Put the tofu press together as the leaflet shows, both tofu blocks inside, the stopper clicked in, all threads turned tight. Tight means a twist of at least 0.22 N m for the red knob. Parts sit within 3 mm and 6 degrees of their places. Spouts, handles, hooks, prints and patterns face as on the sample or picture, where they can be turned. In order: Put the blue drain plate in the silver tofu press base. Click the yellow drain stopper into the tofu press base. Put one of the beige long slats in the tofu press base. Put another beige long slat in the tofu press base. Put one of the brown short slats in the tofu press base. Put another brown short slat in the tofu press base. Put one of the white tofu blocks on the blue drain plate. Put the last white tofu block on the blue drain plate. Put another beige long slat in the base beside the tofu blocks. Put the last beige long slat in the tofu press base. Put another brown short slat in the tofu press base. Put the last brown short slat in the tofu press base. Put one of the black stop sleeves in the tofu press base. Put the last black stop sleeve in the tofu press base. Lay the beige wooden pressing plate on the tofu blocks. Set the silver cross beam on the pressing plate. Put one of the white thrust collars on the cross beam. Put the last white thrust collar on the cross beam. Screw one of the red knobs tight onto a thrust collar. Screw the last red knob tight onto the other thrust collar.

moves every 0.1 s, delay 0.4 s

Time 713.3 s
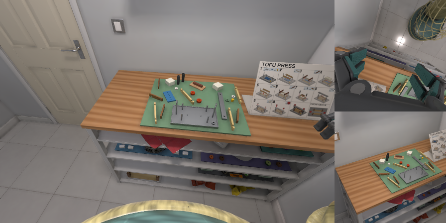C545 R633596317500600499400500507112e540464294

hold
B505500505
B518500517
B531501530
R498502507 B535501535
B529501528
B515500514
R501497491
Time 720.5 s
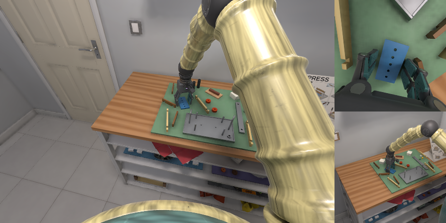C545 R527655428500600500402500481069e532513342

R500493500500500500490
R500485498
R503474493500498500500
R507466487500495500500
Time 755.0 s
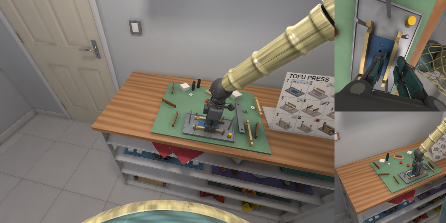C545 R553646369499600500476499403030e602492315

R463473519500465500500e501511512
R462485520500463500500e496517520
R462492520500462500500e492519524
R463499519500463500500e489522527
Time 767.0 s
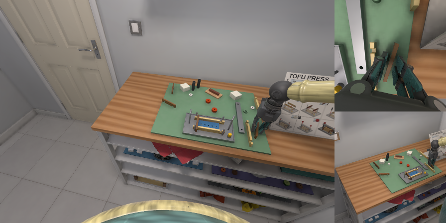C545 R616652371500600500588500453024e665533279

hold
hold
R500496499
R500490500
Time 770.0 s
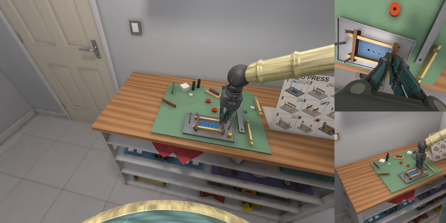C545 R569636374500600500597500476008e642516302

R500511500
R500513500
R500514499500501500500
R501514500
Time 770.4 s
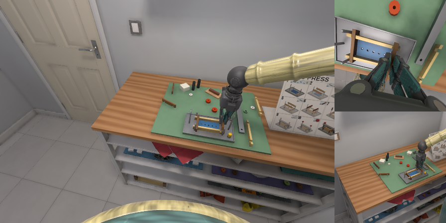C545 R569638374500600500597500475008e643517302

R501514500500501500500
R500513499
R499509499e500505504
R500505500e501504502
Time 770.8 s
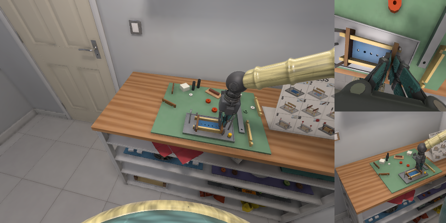C545 R569643374499600500597501475008e642519304

R500502500e500502501
Re500501500
hold
hold
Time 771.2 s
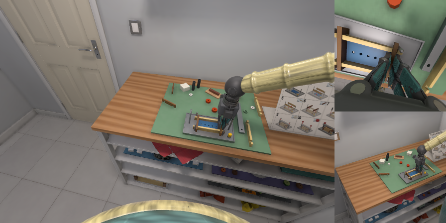C545 R569648374499600500597501474008e642521307

R500500500500500500511
hold
hold
hold
R499499500
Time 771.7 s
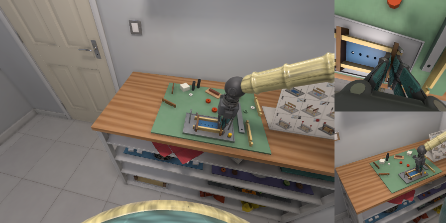C545 R569648374499600500597501474008e642521307

R499492500
R499482500
R500468500e505489486
R501457501500501500500e505485482
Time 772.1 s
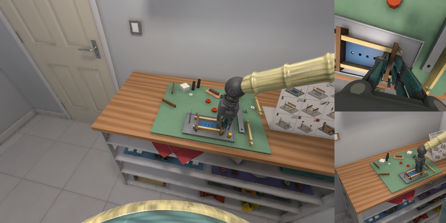C545 R569649374499600500597501474020e642521307

R503451504500505500500e504482480
R504451508499509500500e501483483
R508464515499510500500e499489491
R514482524500510499500e497497501
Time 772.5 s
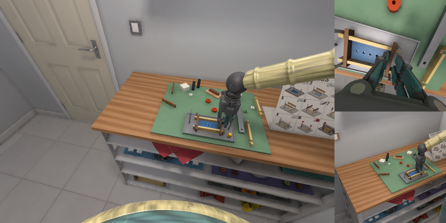C545 R569641374499600500597501474020e643519303

R521499535500513499500
R527510544500516500500
R530515549500518500500
R532516552500519500500e490516525
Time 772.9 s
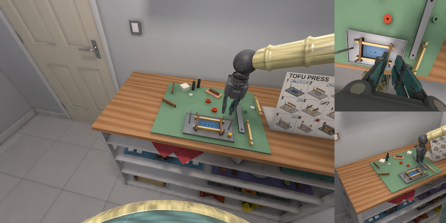C544 R572622378499600500593501464020e644512297

R532516553501520500500e489519527
R532517553501520499500e486518527
R533517553501520499500e484521529
R531516552501519500500e483522529
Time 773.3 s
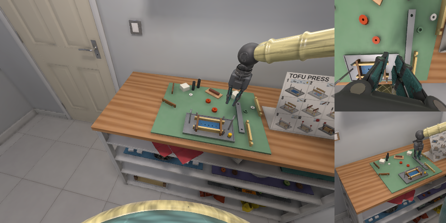C545 R583624395500600500583500444020e640515303

R529515549501516500500e483524528
R526515543501513499500e484525526
R521515535501510499500
R516513526501507499500
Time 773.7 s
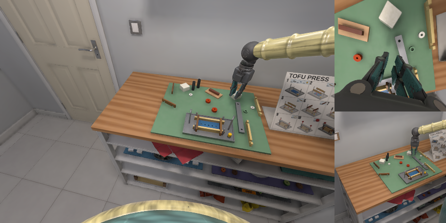C545 R598631418499600499562500422020e635523315

R510510516
R504508509502502499500
hold
R500501500
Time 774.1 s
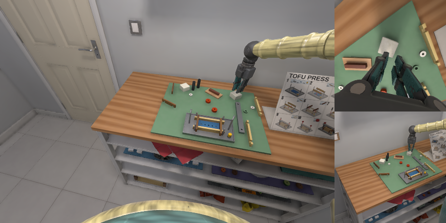C545 R610638436499600499545499411020e628534327

hold
hold
R499499500500500500540
R499499500500500500540
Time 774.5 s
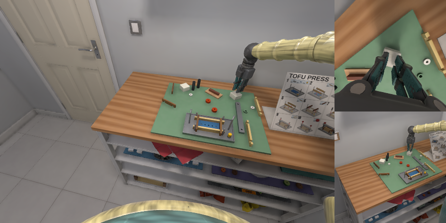C545 R613641441500600500541500409020e626538330

R499499500500500500540
R500500500500500500531
hold
hold
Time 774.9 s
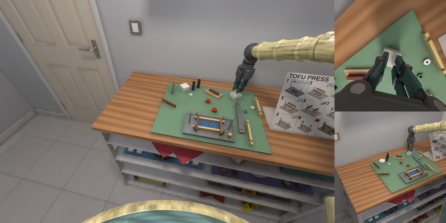C545 R613641441500600500541500409020e626538330

R499500499
R499506499
R499513499
R500518500500501500500
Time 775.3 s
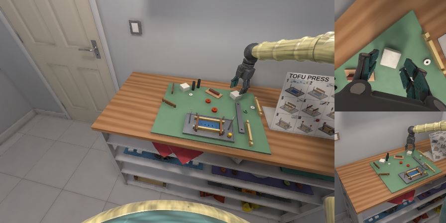C545 R613641441500600500541500409067e626538330

R500519500
R499514500
R499508500
hold
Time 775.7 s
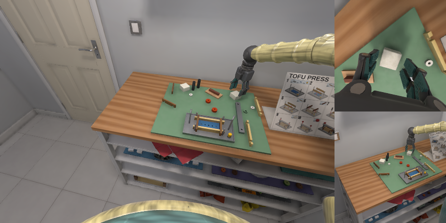C545 R613645441500600500541500409067e626540331

hold
hold
R499500499500500500481
hold
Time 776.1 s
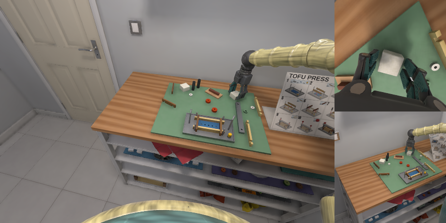C545 R613651441500600500541500409067e625543332

hold
R500499500
hold
hold
R499496500
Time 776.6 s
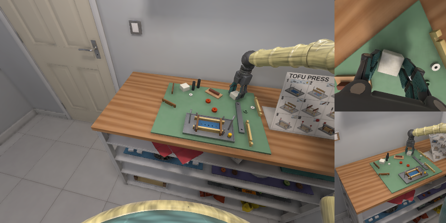C545 R613651441500600500541500409052e625543332

R499490499
R494484493500501500500
R487481483500503500500e508482488
R479480472500506500500e510474482
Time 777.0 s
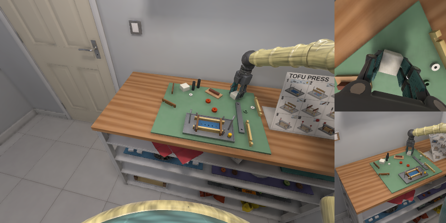C545 R613651441500600500541500409048e626543332

R472482462500509500500e509468479
R467485457500511500500e506466479
R465487455499513500500e503467480
R464488454499515500500
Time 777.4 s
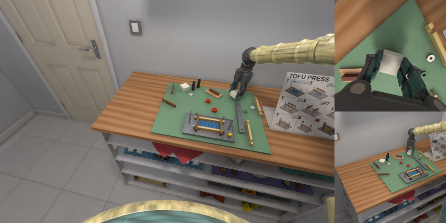C545 R609644436500600500538500407048e627538329

R465489454499516500500
R465489454499516501500
R465488454499516501500e493470483
R465489454499515500500e490471485
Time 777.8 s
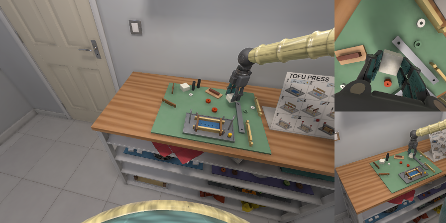C545 R595638418500600501521501402048e630523320

R465490455499514500500
R467492458499512500500
R471495463499510500500
R476500469499508501500
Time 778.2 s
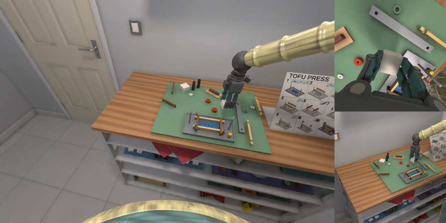C545 R580634399500600501497501400048e627508312

R481506476499505501500e491492499
R488508484499503500500e494498502
R493508492e496501504
R497505498e498502504
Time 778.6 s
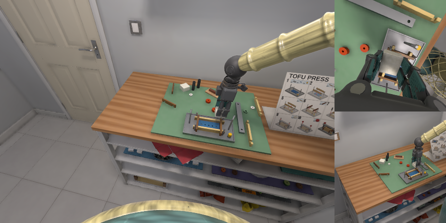C545 R566631382500600501480501402048e620496307

R499502500e500501502
Re501500500
hold
hold
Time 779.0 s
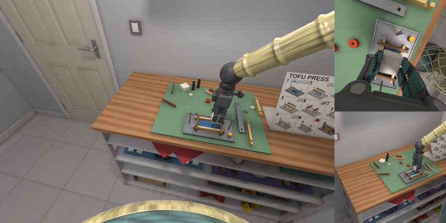C545 R561634376500600500476500403048e616494307

R500505500
R500511500
R500516500
R499517500
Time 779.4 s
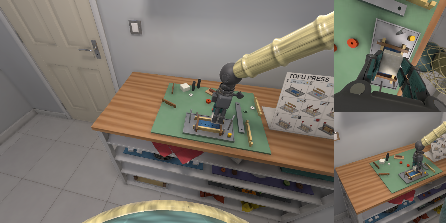C545 R561635376500600500476500403048e616494308

R499515500
R500511500
R500508500
R500505500
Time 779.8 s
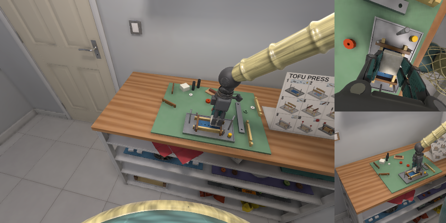C545 R562640376500600499476499403048e615496310

hold
hold
hold
R500499499500500500518
